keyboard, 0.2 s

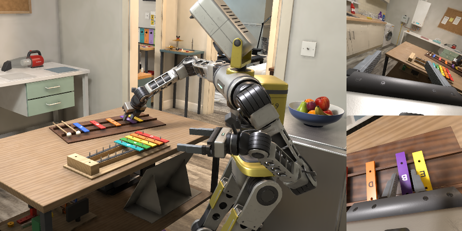R -214 619 1974, -38 76 53, 81 0 58, 34. L 57 401 1087, -94 7 33, 32 -8 94, 110. Base. Camera 1492, 1 29 96, 100 -4 0

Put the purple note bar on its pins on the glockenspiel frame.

R> x20
